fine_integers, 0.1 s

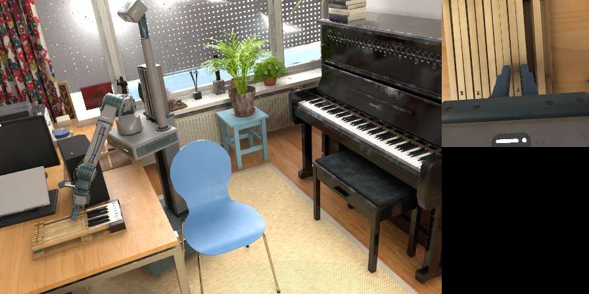R 603 404 69, 45 -16 -88, -33 -94 0, 16. Base. Camera 937 1998 1039, -55 -71 -44, -75 65 -12
60275,40403,6865,29211,-5035,7503,1634,0,0,0

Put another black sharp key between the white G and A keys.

60196,40465,8730,29212,-5037,7509,1634,15,0,0
